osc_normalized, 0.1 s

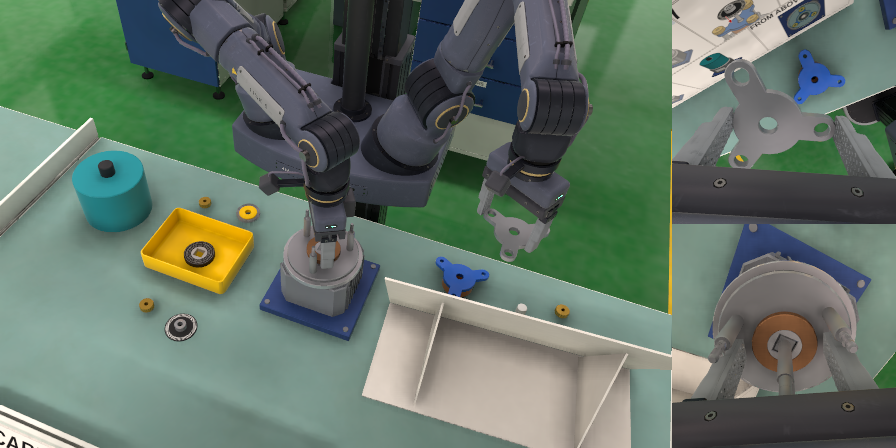R 443 113 131, 0 0 -100, -87 -50 0, 67. L 372 388 227, 0 0 -100, -50 -86 0, 86. Base. Camera 1066 334 916, -64 -21 -74, -36 93 4

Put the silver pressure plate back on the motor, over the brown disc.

[-0.001, 0.001, 0.105, 0.000, 0.000, 0.000, -0.22, 0.002, -0.008, 0.000, 0.000, 0.000, 0.000, -0.38, 0.000, 0.000, 0.000]
